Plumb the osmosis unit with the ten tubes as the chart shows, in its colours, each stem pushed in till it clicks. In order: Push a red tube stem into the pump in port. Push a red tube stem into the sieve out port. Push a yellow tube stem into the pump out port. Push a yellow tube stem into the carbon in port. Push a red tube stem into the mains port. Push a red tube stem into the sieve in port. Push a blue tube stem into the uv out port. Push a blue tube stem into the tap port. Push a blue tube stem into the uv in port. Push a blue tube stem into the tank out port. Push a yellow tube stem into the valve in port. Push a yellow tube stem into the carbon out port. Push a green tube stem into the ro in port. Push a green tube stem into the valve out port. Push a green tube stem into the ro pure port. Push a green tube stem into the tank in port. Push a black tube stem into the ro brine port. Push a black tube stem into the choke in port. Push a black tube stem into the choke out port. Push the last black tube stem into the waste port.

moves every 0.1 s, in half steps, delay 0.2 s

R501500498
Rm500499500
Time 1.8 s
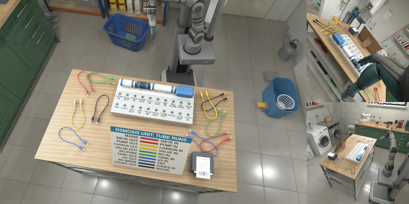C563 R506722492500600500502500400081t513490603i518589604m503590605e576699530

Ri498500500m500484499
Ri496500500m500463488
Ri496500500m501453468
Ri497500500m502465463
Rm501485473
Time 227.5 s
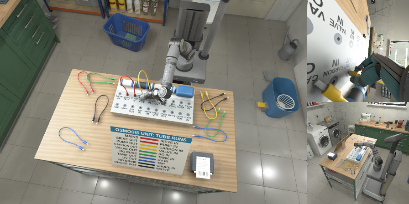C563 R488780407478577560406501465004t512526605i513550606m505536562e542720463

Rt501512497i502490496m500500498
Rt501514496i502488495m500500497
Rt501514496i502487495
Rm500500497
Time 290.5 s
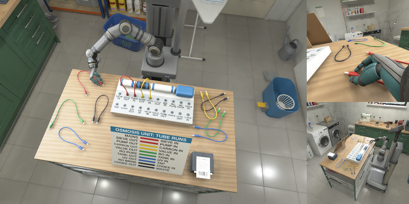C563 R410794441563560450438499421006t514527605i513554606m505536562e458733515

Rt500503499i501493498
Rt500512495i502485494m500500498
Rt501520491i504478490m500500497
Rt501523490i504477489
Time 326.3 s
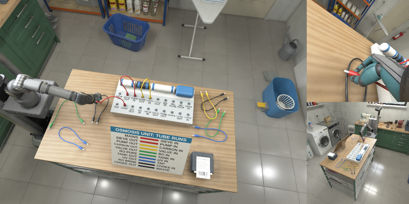C563 R411790401491599494559510580001t513528604i514547605m506537558e327724395

hold
R500484500m500500498
R500460500500498500500
R501430502499494487500
R505408505497486472500m500501498
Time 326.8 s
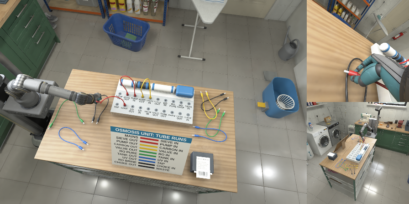C563 R411789401491599494559510580001t513528604i514547605m506537555e327724395

R520396510494480455500
R541396518492476446500
R559398525489476443500
R567400529489476445500
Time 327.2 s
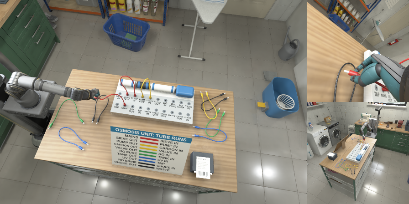C563 R413773402510599492553502585002t513528604i514547605m506538553e321718397

R565398533486476448500
R561398540486478452500
R562404547487480459500
R564416552487484465500
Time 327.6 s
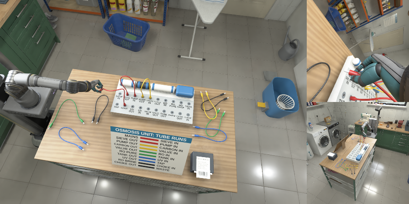C563 R426755408543590489538493592002t513528604i514547605m506538553e321718398

R569468536485484473500
R569534513484486477500
R567590492487488482500
R559614483487490486500
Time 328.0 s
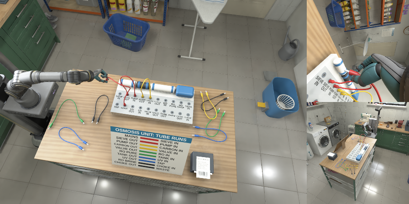C563 R438744416561578487527495596001t513528604i514547605m506538553e330725401

R543610487492494491500
R527600493495496495500
R511580497
R502562499t503517493i503482492
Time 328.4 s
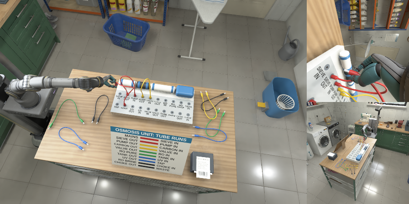C563 R448762414567573486521500598001t513528604i514547605m506538553e335732398

R500540500t502511497i501489496
Rt502509497i501490496
hold
Rt500510497
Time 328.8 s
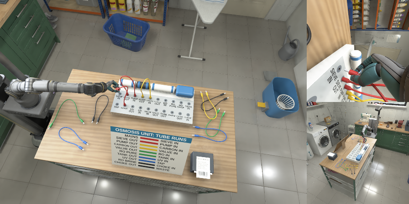C563 R449773414568572486521500598002t515528604i513548605m506538553e335733396

hold
hold
hold
hold
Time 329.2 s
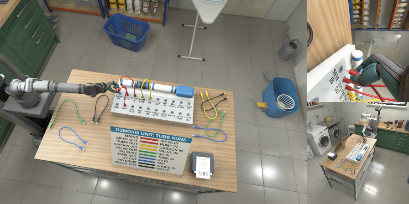C563 R449773414568572486521500598003t515527604i513548605m506538553e335733396

hold
R501508496
R504514493
R506516493
R505510495t498510497
R502506499
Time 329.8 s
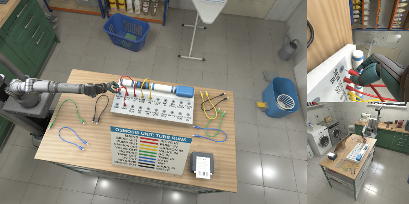C563 R449775413568572486521500598003t515527604i513548605m506538553e336735396

R502504499
R502504501t500506498i501494498
R504506501t499497502i499505502m499499510
R504506501t499499502i499502502
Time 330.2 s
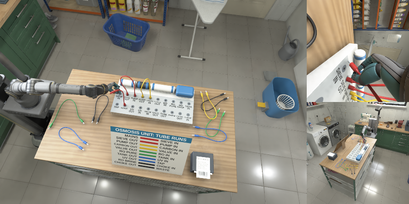C563 R450776413568572486521500598000t513533603i514542603m506538553e337736396

R504506501t500501501i500500501
R497504503t500504500i500497500
R490502506t500505500i500501500
R488500505t500505500i500501500
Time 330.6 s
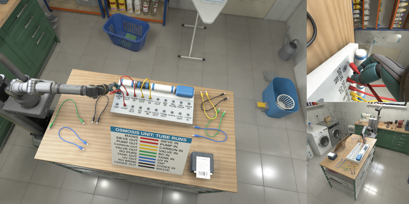C563 R451777413568572486521500598000t513532605i514544605m505537562e337736396

Rt500506500
Rt500506500
Rt501507498i501494498
Rt502515494i503485495m501500497
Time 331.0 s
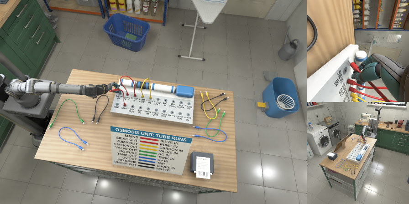C563 R449777414568572486521500598000t512535605i514547606m505537563e336734396

Rt503524489i504476489
Rt503525489i504475488
Rm500500497
hold
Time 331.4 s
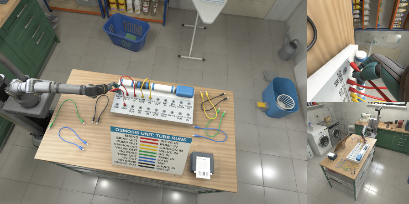C563 R449777414568572486521500598000t512538604i515544606m505538562e336734396

hold
Rt505520491i503482491
Rt505513495i502489495m500500497
Rt504512496i501490496
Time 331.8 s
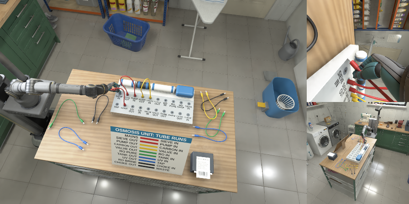C563 R449778414568572486521500598000t509538605i514542605m505538561e336734396

Rt504512496i501489496
Rt504515494i502486494
Rt504518493i503483493
Rt504514495i503487495
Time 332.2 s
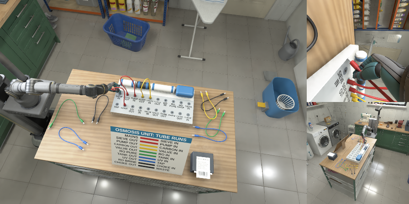C563 R449777414568572486521500598000t510537605i514544606m505539561e336734396

Rt504513496i502489496
hold
Ri497491496m500500497
Rt504513496i500489495
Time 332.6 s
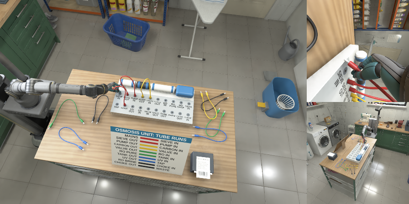C563 R449777414568572486521500598000t510538604i518541605m505539561e336734396

Rt505515495
hold
Rt506514496m500500497
hold
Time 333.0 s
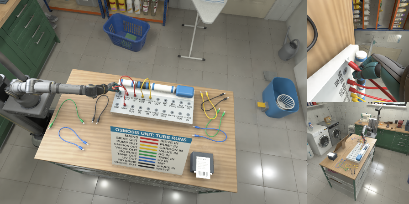C563 R449777414568572486521500598000t508538605i515540604m505540560e336734396

Rt506510497i501494497m500499498
Rt505498500i499505501m500497500
Rt505486500i498517501m500496501
Rt505484500i497519501m500496502
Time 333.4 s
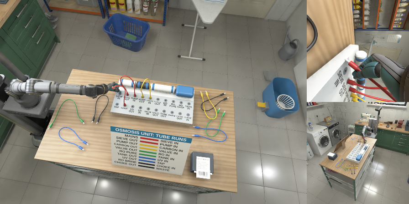C563 R449777414568572486521500598000t508538605i516540605m505541561e336734396

Rt503481499i498515500
Rt501489500
Rt499495500
Rt499499500
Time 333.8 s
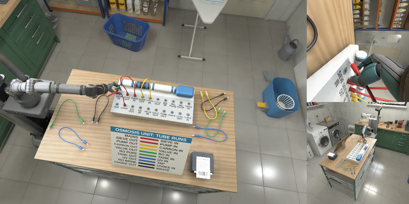C563 R449777414568572486521500598014t513521605i513559606m505537563e336734396

hold
hold
Ri500499500
hold
